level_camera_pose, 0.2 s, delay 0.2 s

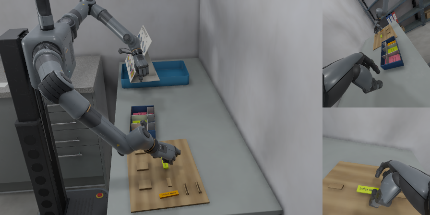R -2 842 1112, -4 88 48, 99 8 -8, 21, tips 17 20 108, 26 72 109, 6 44 75, -13 40 66. L -138 737 1736, 4 100 -7, -46 8 88, 10, tips 17 -28 124, 25 -65 125, 6 -44 75, -13 -40 67. Base. Camera 909, -1 47 88, 100 3 0
R499710528496588548599508492021t500500500i500500500m500500500r500500500 L466684684504600493454508588010t500500500i500500500m500500500r500500500 B500500500

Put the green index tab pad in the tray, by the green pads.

R500711527497588548599508492021m500500499 L465684684504600493454509588010m500500501r500499500
